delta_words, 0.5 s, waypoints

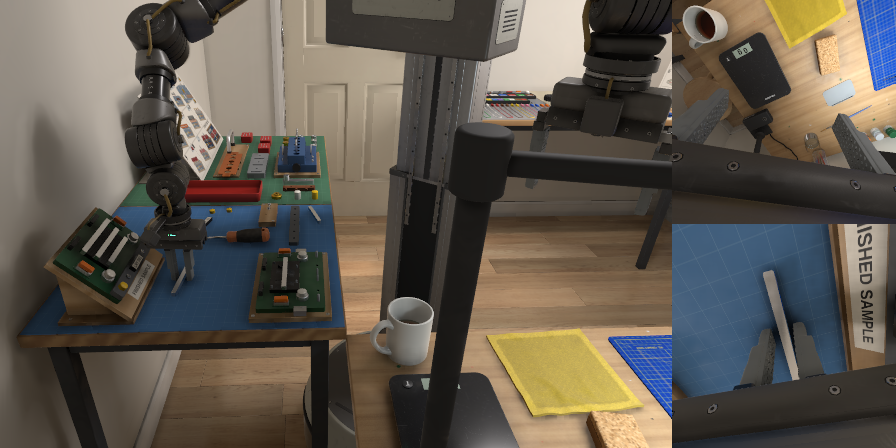R -315 575 854, -1 100 0, -100 -1 2, 21. L 298 227 525, 0 100 0, 81 0 -59, 110. Camera 590, 1 47 88, 100 -2 0

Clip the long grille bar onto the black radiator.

R down 1 tipaway 0 close 21 L right 0
